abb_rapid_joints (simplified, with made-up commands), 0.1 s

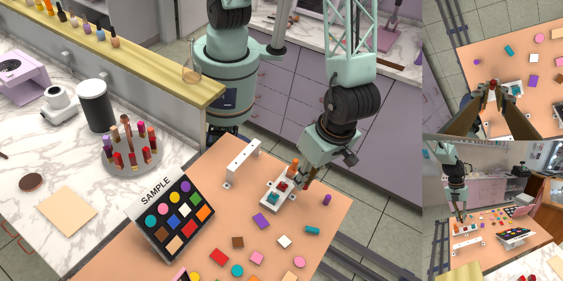R joints -28 38 112 -2 37 -9, 627 304 88, -10 -8 -99, 62 -79 0, 18. Torso joints 149. Base. Camera 1231 106 854, -68 -9 -72, -15 99 1
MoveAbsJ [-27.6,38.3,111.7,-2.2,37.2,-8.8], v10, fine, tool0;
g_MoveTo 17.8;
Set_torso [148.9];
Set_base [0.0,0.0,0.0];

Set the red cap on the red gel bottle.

MoveAbsJ [-26.8,36.1,115.6,-1.0,30.5,-19.1], v200, fine, tool0;
g_MoveTo 14.2;
